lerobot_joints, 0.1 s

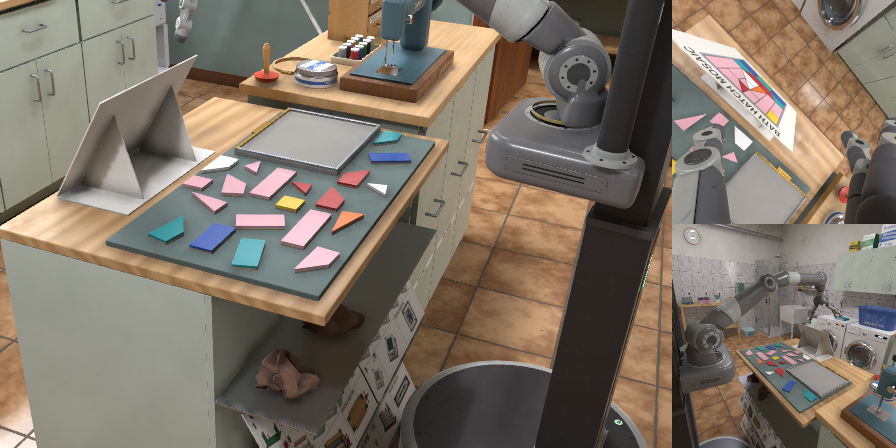R joints -21 52 -28 39 4 83 18, 865 179 342, 37 12 -92, 74 -64 21, 152, tips 0 -93 176, 30 124 157, 0 90 178, -30 124 157. Torso joints 780. Base. Camera -215 1496 756, 40 -78 -48, -88 -48 5
{"j1.pos": -21.2, "j2.pos": 52.5, "j3.pos": -28.0, "j4.pos": 38.6, "j5.pos": 3.8, "j6.pos": 82.7, "j7.pos": 18.5, "grip.pos": 100, "thumb_x.pos": 0.0, "thumb_y.pos": -92.6, "thumb_z.pos": 176.0, "index_x.pos": 30.3, "index_y.pos": 124.4, "index_z.pos": 157.3, "middle_x.pos": 0.0, "middle_y.pos": 90.2, "middle_z.pos": 178.2, "ring_x.pos": -30.3, "ring_y.pos": 124.2, "ring_z.pos": 157.2, "t1.pos": 780.0, "forward.pos": 0.0, "left.pos": 0.0, "turn_left.pos": 0.0}

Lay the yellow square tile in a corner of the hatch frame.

{"j1.pos": -22.1, "j2.pos": 50.6, "j3.pos": -27.6, "j4.pos": 41.9, "j5.pos": 4.0, "j6.pos": 81.4, "j7.pos": 17.6, "grip.pos": 90, "thumb_x.pos": 0.0, "thumb_y.pos": -80.7, "thumb_z.pos": 175.9, "index_x.pos": 30.3, "index_y.pos": 124.9, "index_z.pos": 156.9, "middle_x.pos": 0.0, "middle_y.pos": 78.3, "middle_z.pos": 178.2, "ring_x.pos": -30.3, "ring_y.pos": 124.9, "ring_z.pos": 156.6, "t1.pos": 780.0, "forward.pos": 0.1, "left.pos": 0.0, "turn_left.pos": 0.0}
